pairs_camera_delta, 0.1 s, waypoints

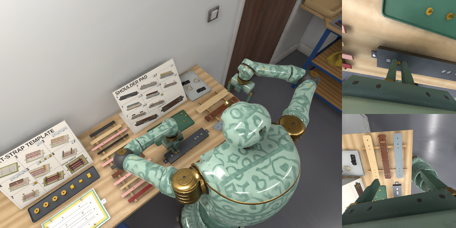R 368 -102 1292, 2 55 84, 74 55 -38, 110. L 22 200 1343, 13 66 74, 80 -52 31, 14. Base. Camera 1277, -3 -55 -84

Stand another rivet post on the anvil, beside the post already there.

R: position x=+0 y=+0 z=+0 | L: position x=-1 y=-14 z=-12 rotation rx=+0.1 ry=-0.3 rz=+0.3 | base forward=+0 left=+0 turn_left=+0.0
